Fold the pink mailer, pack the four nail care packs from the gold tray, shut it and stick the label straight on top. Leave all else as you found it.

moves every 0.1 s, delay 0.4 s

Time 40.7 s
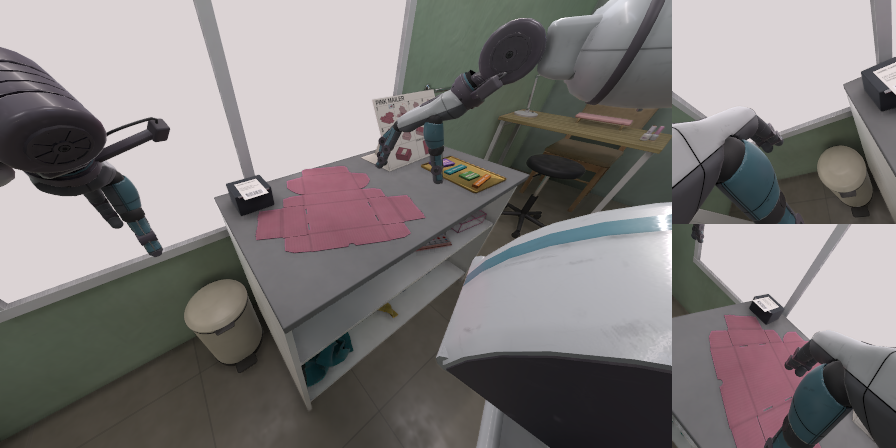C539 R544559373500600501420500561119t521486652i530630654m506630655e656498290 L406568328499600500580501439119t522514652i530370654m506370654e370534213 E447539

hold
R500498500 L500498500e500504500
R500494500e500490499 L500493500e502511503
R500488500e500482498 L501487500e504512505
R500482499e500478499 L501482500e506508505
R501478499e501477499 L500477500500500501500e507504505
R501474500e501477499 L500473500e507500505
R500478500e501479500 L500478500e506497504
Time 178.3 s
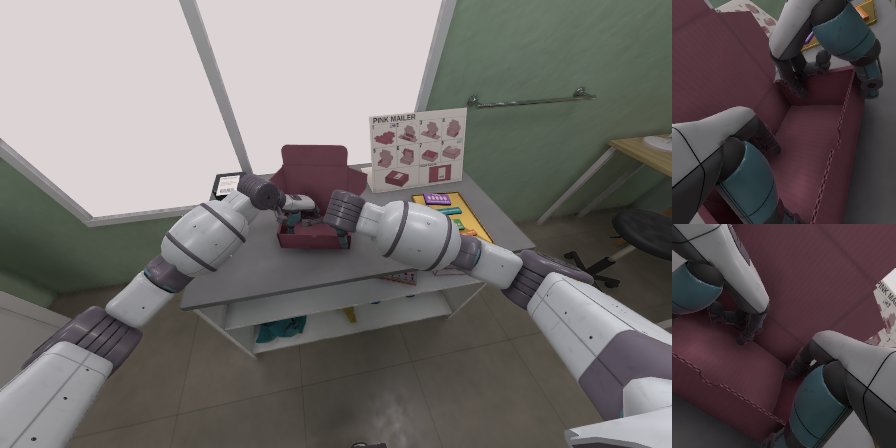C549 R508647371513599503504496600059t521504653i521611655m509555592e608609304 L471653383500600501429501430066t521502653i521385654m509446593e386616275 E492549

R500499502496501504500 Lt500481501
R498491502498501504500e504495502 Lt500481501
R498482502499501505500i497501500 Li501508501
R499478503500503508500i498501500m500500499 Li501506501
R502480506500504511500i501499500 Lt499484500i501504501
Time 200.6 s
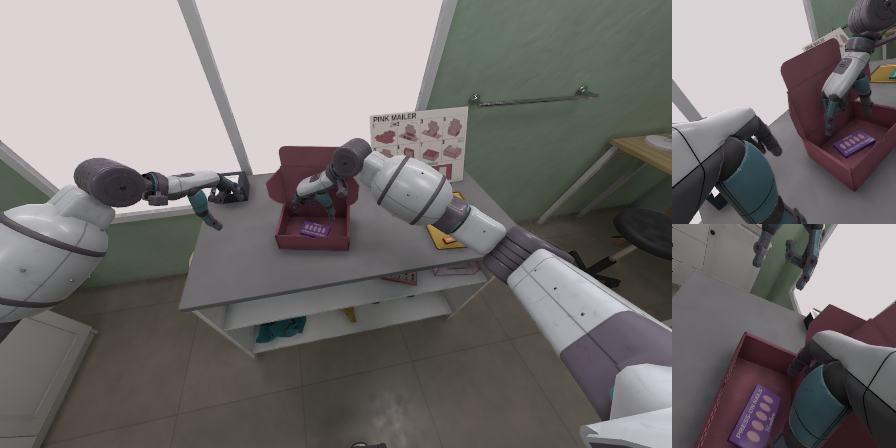C549 R482635380500600501404499527071t521496653i521620654m509555592e599601313 L421614364525596509464518409058t521496654i521388655m509446593e349597236 E492549

R508500495500501500500t500506500i500494500e511497497
R517499490500503500500
R529497483500505500500t500505500i500494500
R539497477499507500500t500501500i500498500
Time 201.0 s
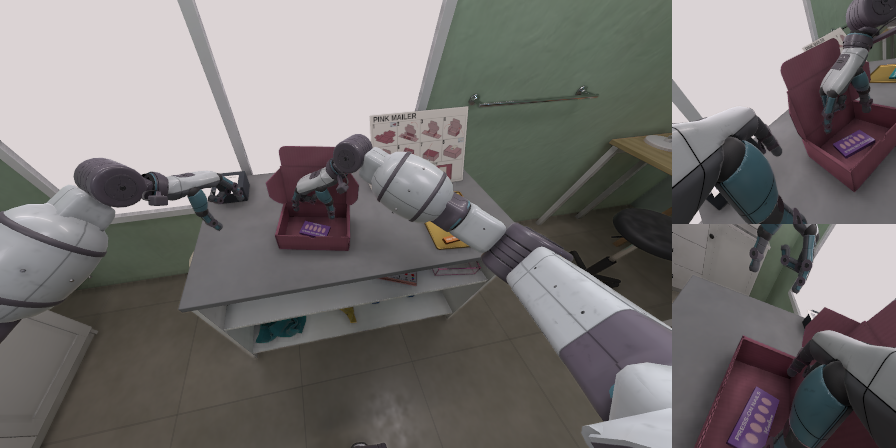C549 R482634380499600500404499528071t521496653i521620654m509555592e599601313 L421614364525596509464518409058t521496654i521388655m509446593e349597237 E492549

R545496476499508500500t500505501i501494501m500499499
R547498477500508500500t500502500i500498500m500500501
R548500481500507500500t500502500i500497500
R550501486499507500500t500505500i500495500m500500499
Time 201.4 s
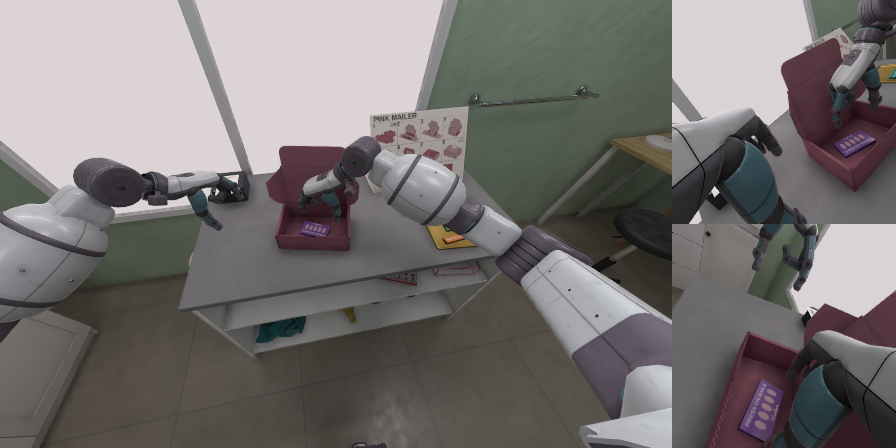C549 R490634376500600500405500532062t521502653i521614654m509555592e607600309 L421614364526596509464518409058t521496654i521388655m509446593e349597236 E492549

R551501492499505500500t500501500i500501500m499500500
R551502496500502500500e537479472
R551504502500498499500t500498500m500500501e532477476
R550506508501494499500e526480480
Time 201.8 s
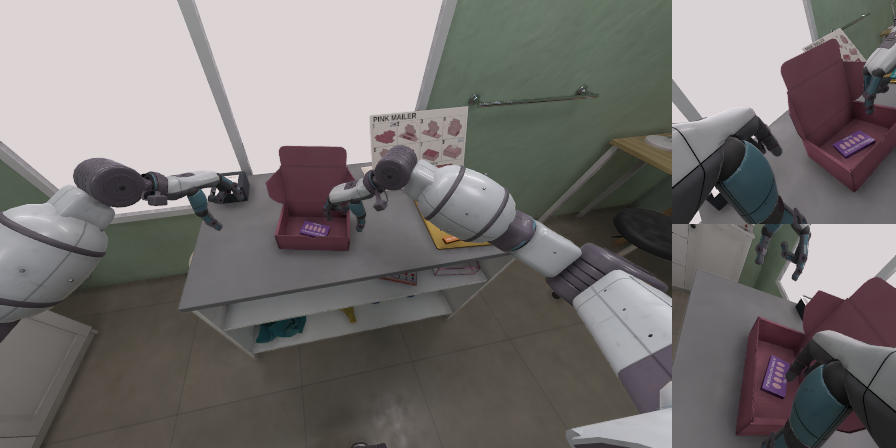C549 R509632366499600501410499543057t521505653i521609655m509555593e627597296 L421614364526596509464518409058t521496654i521388655m509446593e349597236 E492549

R550507513501491500500
R550507514501489500500
R550506514501489499500
R550507513502489499500
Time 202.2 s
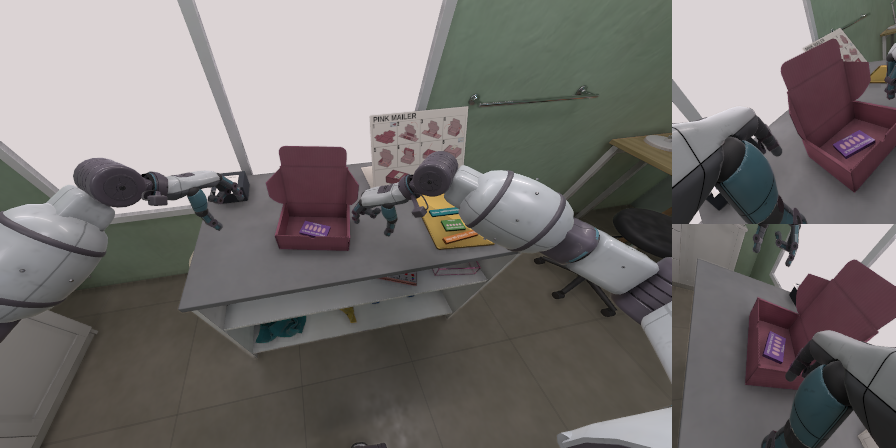C549 R534634364500600501410499545056t522506654i521610655m508555593e646587281 L421614364526596509464518409058t521496654i521388655m509446593e349597237 E492549

R550506514502489499500
R550507514501489499500
R550507514501489499500
R550507514502489499500e502494500
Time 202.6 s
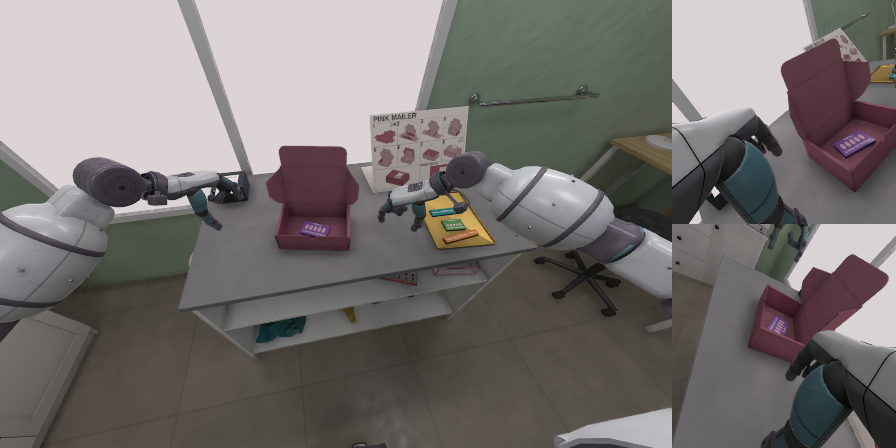C549 R554636369500600503405499532056t522506654i521610655m509555593e651583277 L421614364526596509464518409058t521496654i521388655m509446593e349597236 E492549

R550506514502489499500e500495503
R550506514502489499500e498498505
R548508514502489499500e496501508
R545507513501490499500
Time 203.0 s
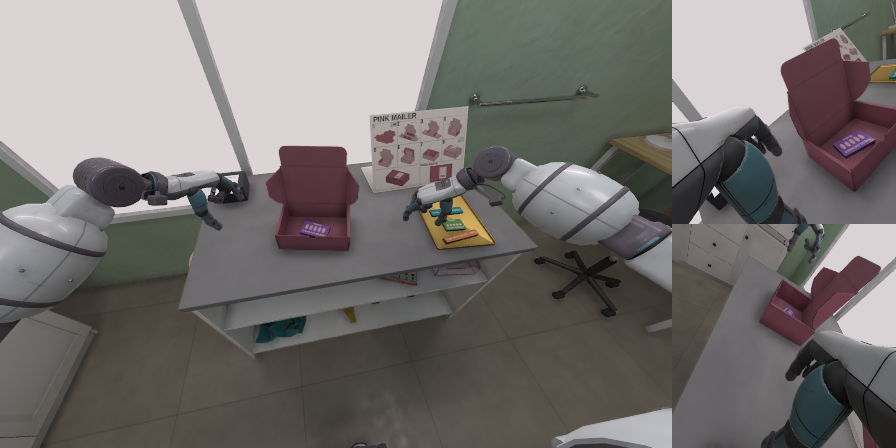C549 R576639375499600506401498516056t522506654i521610655m509555593e653580274 L421614364526596509464518409058t521496654i521388655m509446593e349597236 E492549

R535505510501492499500
R524503507501494498500
R512501503
R503500501
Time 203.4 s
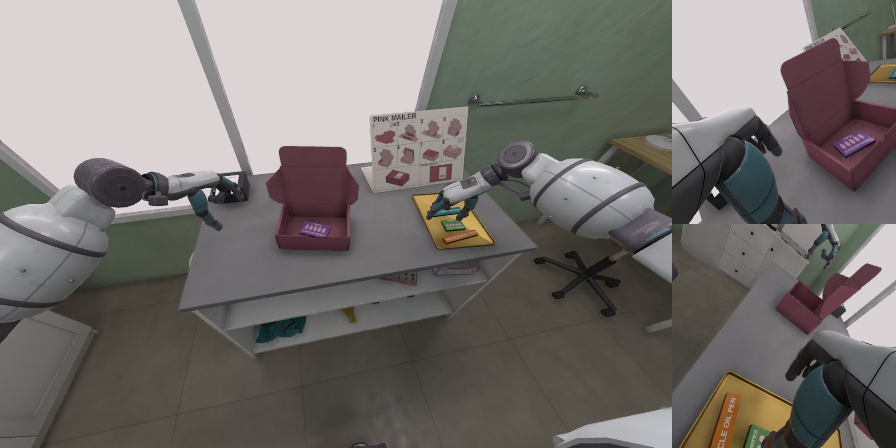C549 R600642382498600509400498497056t522505654i521610655m509555593e652579276 L421614364525596509464518409058t521496654i521388655m509446593e349597237 E492549

hold
hold
R499512501
R498524500
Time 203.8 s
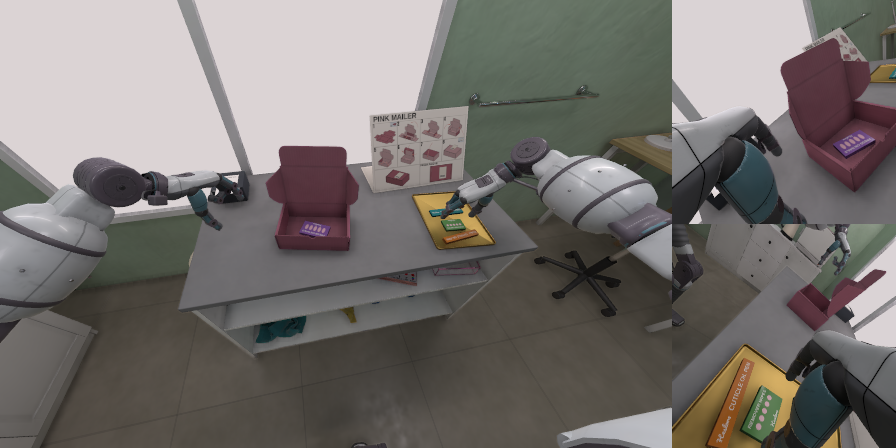C549 R609642385498599510401499490056t522505654i521610655m509555593e651580278 L421614364525596509464518409058t521496654i521388655m509446593e349597236 E492549

R498525500
R500518501
R500512500
R499508499
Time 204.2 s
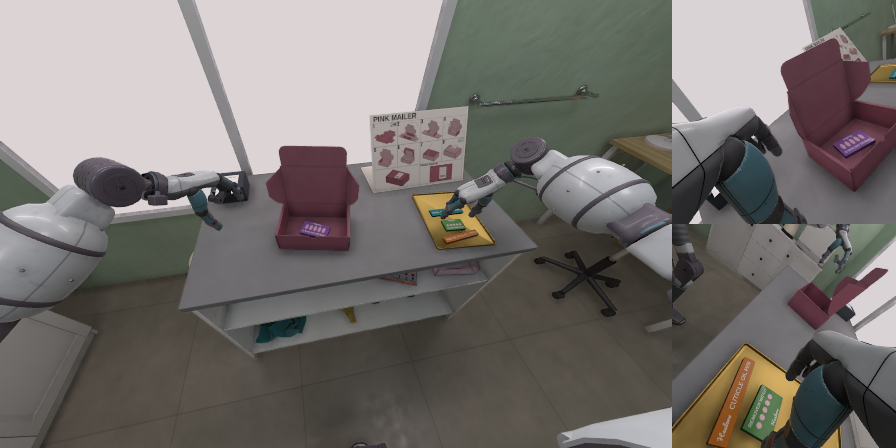C549 R609644385499599510401500490056t522505654i521610655m509555593e651580278 L421614364526596509464518409058t521496654i521388655m509446593e349597237 E492549

R500504500
hold
hold
Rt500501500i500498500
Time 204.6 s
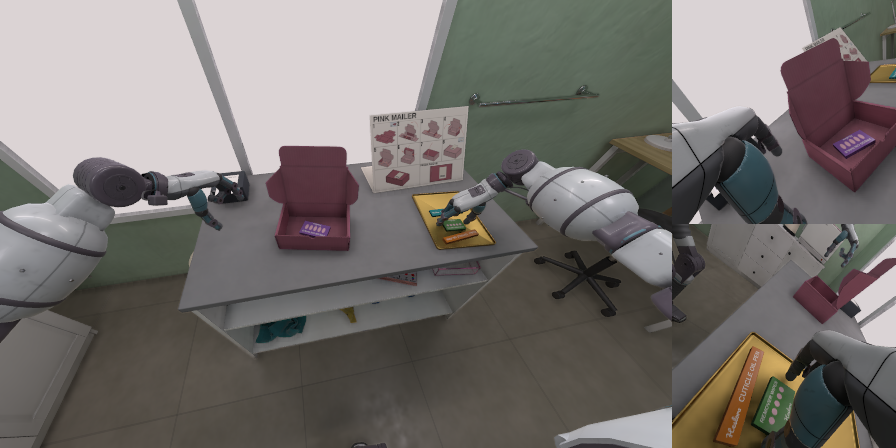C549 R609653385499599510401500490057t521505654i521610655m509555593e649584279 L421614364525596509464518409058t521496654i521388655m509446593e349597236 E492549

R500502500t500505500i500495500
Rt500507499i500491496
Rt501510494i501489490
R500502500t501512489i500495494
Rt502509491i500498496
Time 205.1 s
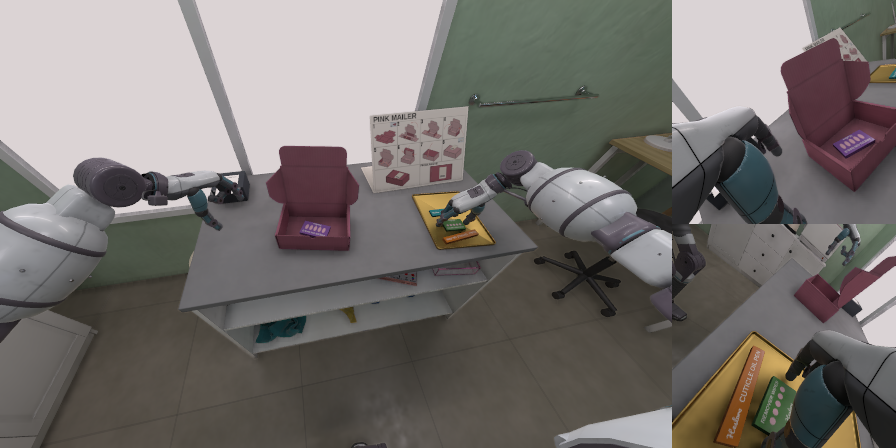C549 R609653385500599510401501490057t521505653i521610655m509555593e649584279 L421614364526596509464518409058t521496654i521388655m509446593e349597237 E492549

Rt500503503i500497503m500500499
Rt499499509i501493503m500500496
Rt499502508i501492500
Rt500509498i502490491m500500496
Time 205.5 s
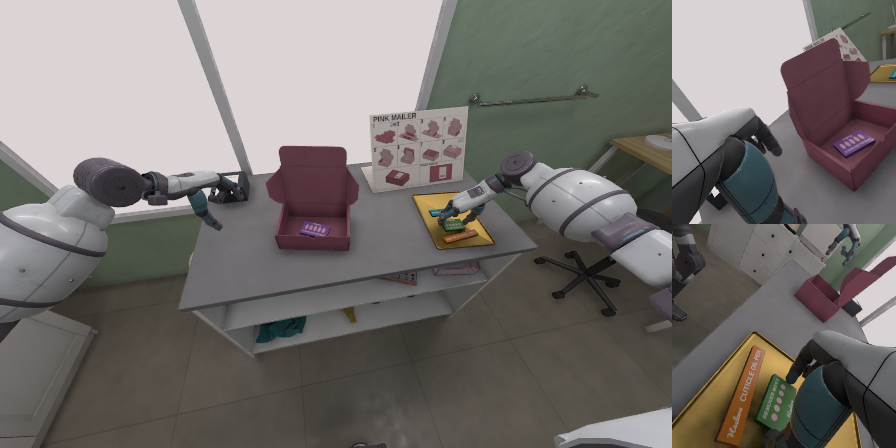C549 R609654385499599510401500490044t522513648i522601647m509555593e649584279 L421614364525596509464518409058t521496654i521388655m509446593e349597237 E492549

R501502500t500511495i502490491m500500496
R501498500t501511495m500500496
R500491500t500512497m500500496
R495484499i501488498m500500496e505491499
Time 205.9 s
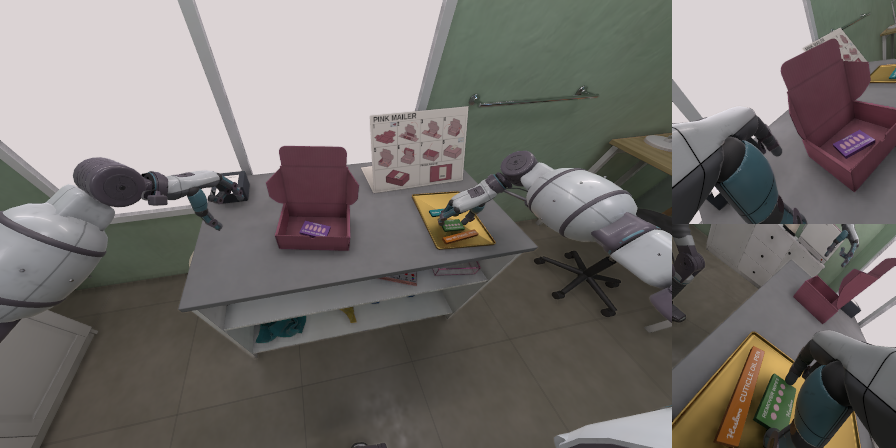C549 R609653385498599510401499490043t522513653i522599650m509555590e649584279 L421614364526596509464518409058t521496654i521388655m509446593e349597237 E492549

R489481496i502488498m500500496
R477482492500502500500
R466485489500503500500m500501497
R458489487500503501500
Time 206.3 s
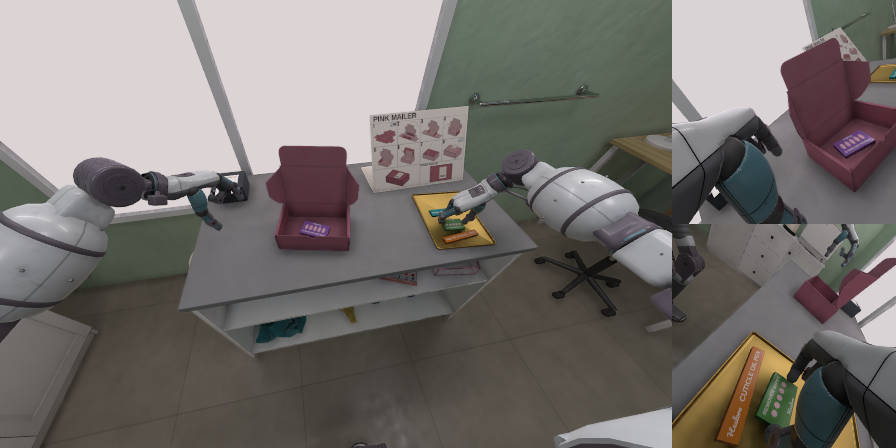C549 R609651384499599510401500490041t523516649i522599643m509555584e650582278 L421614364525596509464518409058t521496654i521388655m509446593e349597236 E492549

R454490486500503501500
R452490485500504500500e501498498
R452490485500504500500e500498500
R453489485500503501500
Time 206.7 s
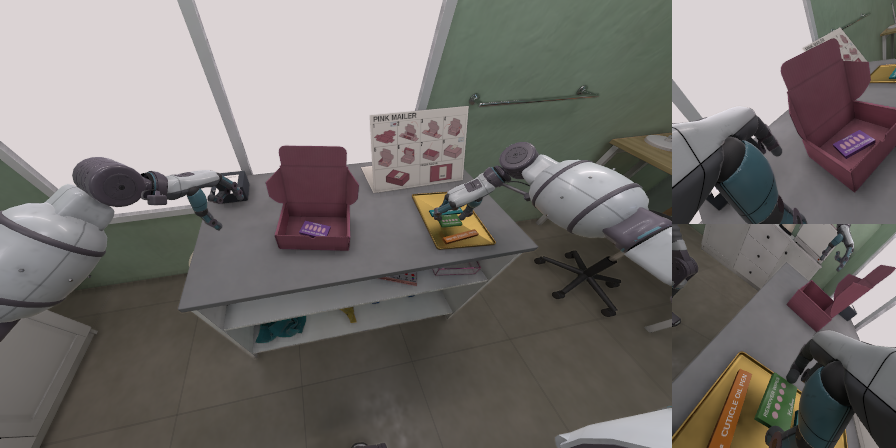C549 R599644382500599510400500492041t522515648i523598643m509555581e652580276 L421613364526596509464518409058t521496654i521388655m509446593e349597236 E492549

R453491484500503501500
R453490485500504501500
R452490485500504501500
R452490486500503501500
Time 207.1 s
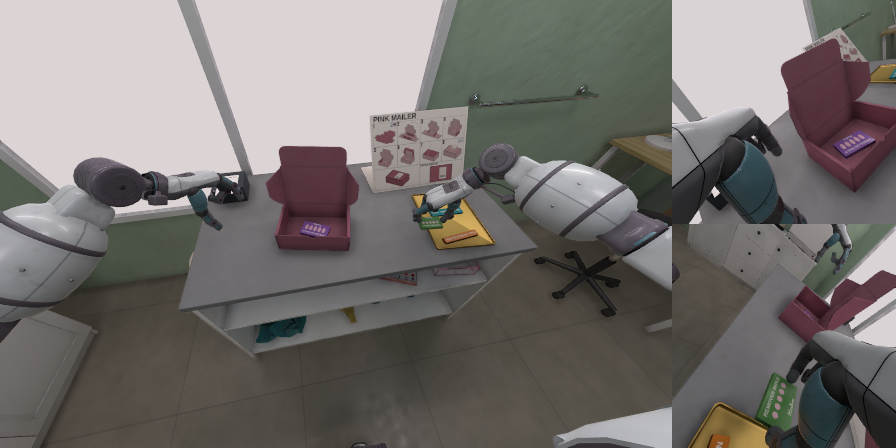C549 R576640375501599510400501498042t522515648i523598643m509556580e652581276 L421614364525596509464518409058t521496654i521388655m509446593e349597237 E492549

R453490486500503501500e490506512
R452491486500504501500
R452491488500504500500t502512499m500500499
R451493493500505500500
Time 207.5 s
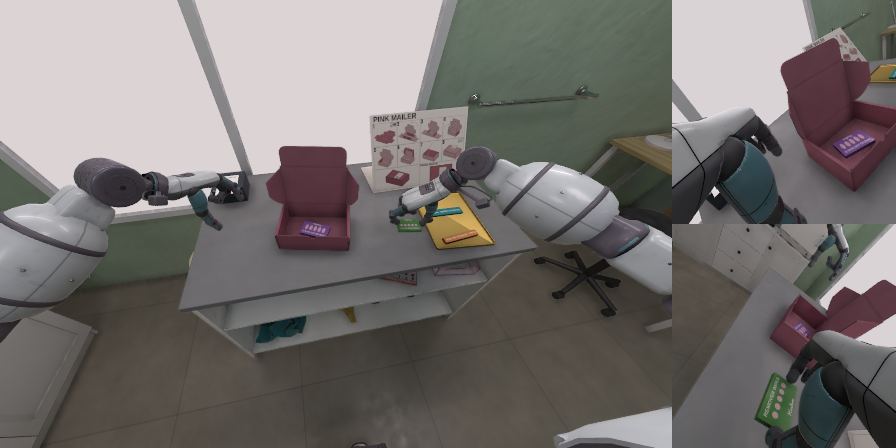C549 R555636368501599510400500504042t522515648i523598643m509556580e649584279 L421614364525596509464518409058t521496654i521388655m509446593e349597237 E492549

R451495499500507501500
R450497503500509501500
R450499506500509500500
R450498508501508500500
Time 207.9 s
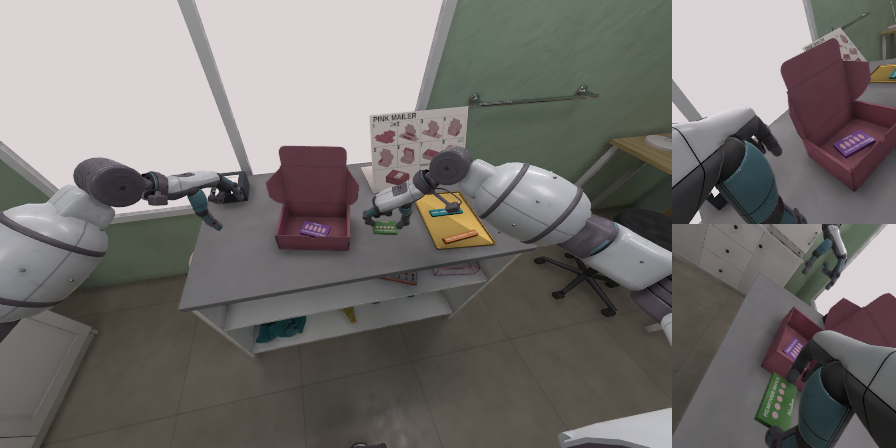C549 R537632363501599510400500509042t522515648i523598643m509556579e644587284 L421614364525596509464518409058t521496654i521388655m509446593e349597237 E492549

R451498510501507500500
R453498516
R455500521500502501500
R458502524
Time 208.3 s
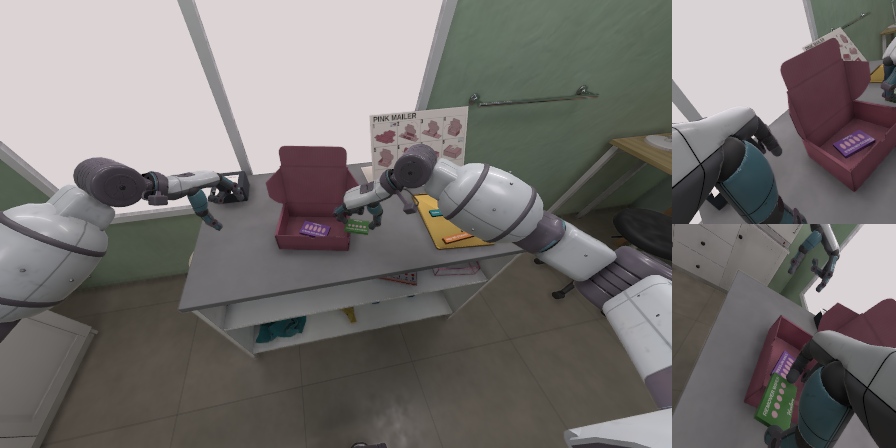C549 R515630364502600509402500521042t523515648i523598643m509556579e631595294 L421614364525596509464518409058t521496654i521388655m509446593e349597237 E492549

R461505523
R471514517e472504513
R482525511501500500500
R493533506
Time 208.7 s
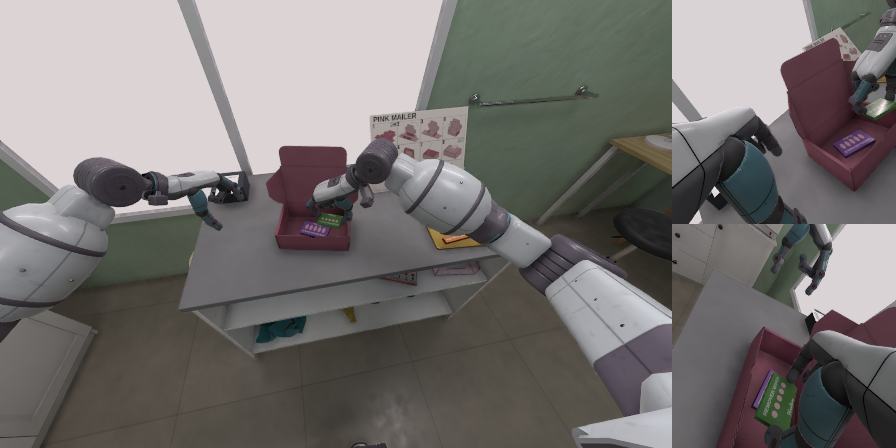C549 R494630371503600509404500528042t523515648i523598643m509556579e612600306 L421614364525596509464518409058t521496654i521388655m509446593e349597237 E492549

R499536501
R502532500
R501523500
R500514500
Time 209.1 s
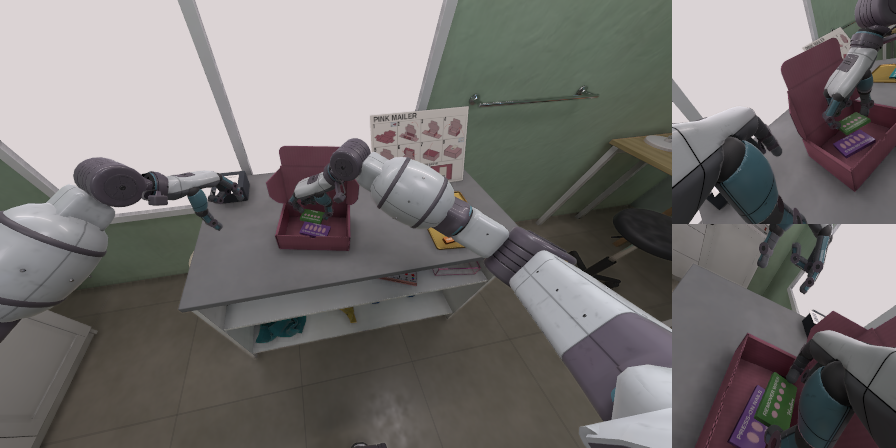C549 R481638379503600509404500528042t523515648i523598643m509556579e598604311 L421614364525596509464518409058t521496654i521388655m509446593e349597237 E492549

R500508500t500511499
hold
hold
hold
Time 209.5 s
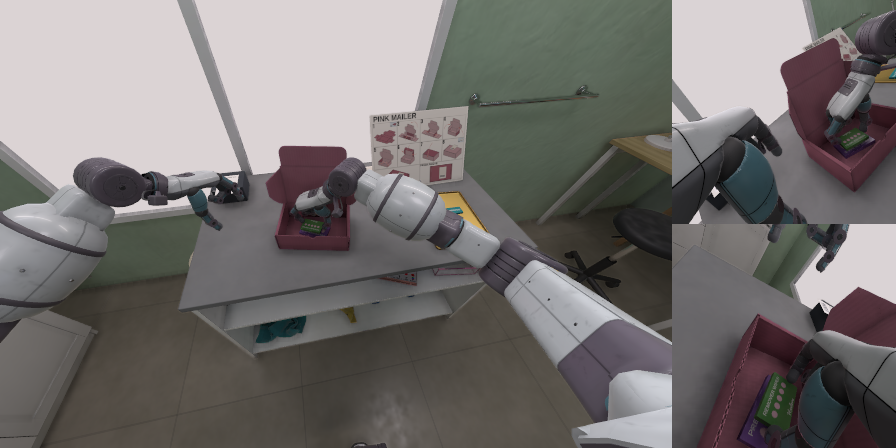C549 R481650379503600509404500528042t523515648i523598643m509556579e598608308 L421614364525596509464518409058t521496654i521388655m509446593e349597236 E492549

Rt500506500i501495499
Rt501500500i500499500
Rt500500501i500501501
Rt500499502i500501502
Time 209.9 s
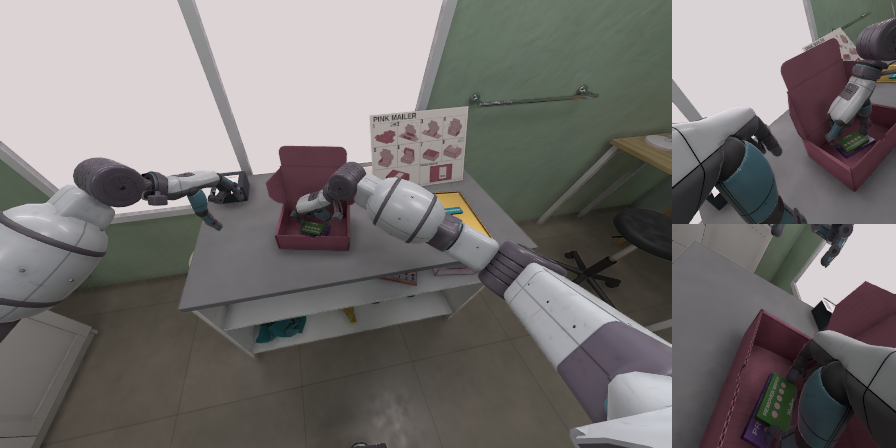C549 R481651379502599510404500528042t523515648i523598643m509556579e598608308 L421614364525596509464518409058t521496654i521388655m509446593e349597237 E492549

Rt499500503i499501503
Rt500500503i499501503
Rt500497503i499506509m500499505
R500501500t498496502i499505509m500500507
